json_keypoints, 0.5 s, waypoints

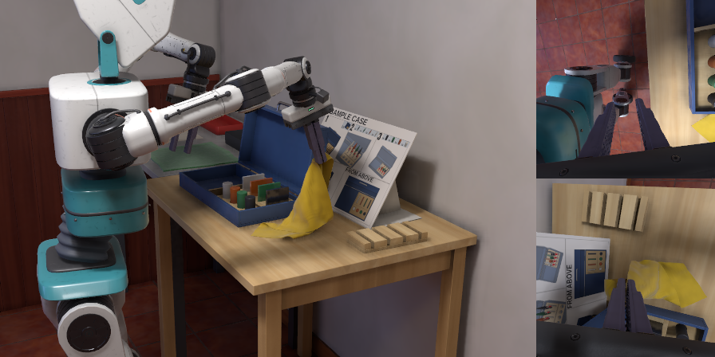R 619 30 214, 30 5 -95, -94 -15 -31, 3. L 266 188 230, -27 -7 -96, 94 19 -28, 34. Base. Camera -71 -1671 744, 29 91 -31, 95 -30 0
{"right": {"points": [582.5, 23.8, 328.6, 629.7, 31.6, 218.0, 608.0, 28.1, 210.9]}, "left": {"points": [298.5, 196.8, 345.3, 291.1, 193.6, 222.6, 240.7, 183.3, 237.6]}, "base": [0.0, 0.0, 0.000]}

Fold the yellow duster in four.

{"right": {"points": [603.2, 36.7, 233.4, 660.7, 46.3, 128.1, 642.2, 43.3, 119.7]}, "left": {"points": [341.8, 151.9, 281.7, 359.0, 147.5, 159.3, 306.4, 120.6, 167.4]}, "base": [0.1, 0.0, 0.000]}
